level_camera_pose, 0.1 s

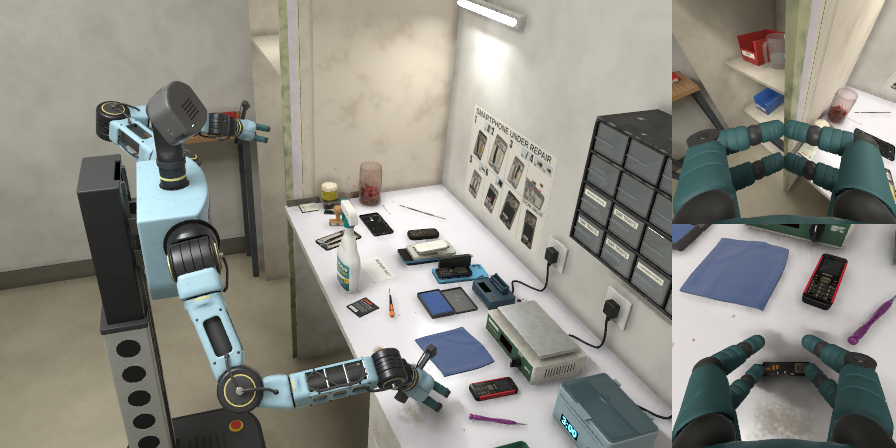R 231 1055 1041, 53 72 43, 63 0 -78, 37, tips 19 -27 131, 19 26 130, -19 31 131, -19 -31 131. L -247 767 1940, 51 41 76, 83 0 -56, 0, tips 19 6 108, 19 -7 108, -19 -6 108, -19 7 108. Base. Camera 1087, 0 50 87, 100 0 0
R558764510553572543563500422037t500500500i500500500m500500500r500500500 L438692735551541576583500444000t500500500i500500500m500500500r500500500 B500500500

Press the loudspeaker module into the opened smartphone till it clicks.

R558757510554572543563500422041t500499500i500503500m500496500r500504500 Lt500499499i500502499m500502499r500499499
